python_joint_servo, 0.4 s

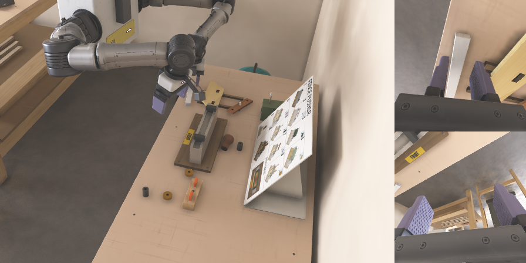R joints 121 55 -111 82 -67 107 -144, 521 -413 289, -21 4 -98, -18 -98 0, 94. L joints 89 28 -103 122 82 -79 24, 388 66 46, 0 0 -100, 94 33 0, 35. Torso joints 320. Base. Camera 966 -1311 989, -28 72 -63, 91 41 6
right.servo_j([2.108, 0.962, -1.942, 1.428, -1.162, 1.863, -2.513])
right.gripper.move(0.094)
left.servo_j([1.552, 0.495, -1.799, 2.132, 1.434, -1.383, 0.422])
left.gripper.move(0.035)
torso.move(0.320)
base.move(0.000, 0.000, 0.000)

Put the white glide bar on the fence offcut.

left.servo_j([1.548, 0.463, -1.792, 2.112, 1.436, -1.386, 0.434])
